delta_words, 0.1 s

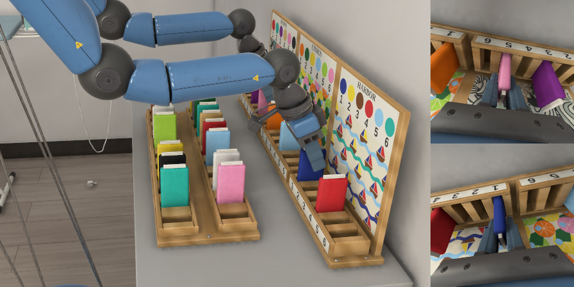R 223 488 925, 42 91 7, -16 0 99, 20. L 164 488 1284, 42 91 7, -16 0 99, 20. Base. Camera 1412, 1 44 90, 100 -3 0

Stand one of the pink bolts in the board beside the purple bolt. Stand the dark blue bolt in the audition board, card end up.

R down 2 open 15 L down 2 tipaway 0 open 15 B500500500
